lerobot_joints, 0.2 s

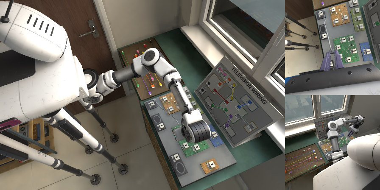R joints 7 114 96 89 -116 -109 -3, 573 -344 221, 0 41 -91, 100 -1 -1, 14. Torso joints 596. Base. Camera 377 -591 1006, 11 54 -83, 93 -36 -11
{"j1.pos": 7.1, "j2.pos": 114.3, "j3.pos": 96.0, "j4.pos": 88.6, "j5.pos": -116.1, "j6.pos": -109.5, "j7.pos": -3.0, "grip.pos": 13, "t1.pos": 595.5, "forward.pos": 0.0, "left.pos": 0.0, "turn_left.pos": 0.0}

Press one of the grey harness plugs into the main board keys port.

{"j1.pos": 16.6, "j2.pos": 111.1, "j3.pos": 104.0, "j4.pos": 75.5, "j5.pos": -112.9, "j6.pos": -113.2, "j7.pos": 2.6, "grip.pos": 0, "t1.pos": 594.9, "forward.pos": 0.0, "left.pos": 0.0, "turn_left.pos": 0.0}
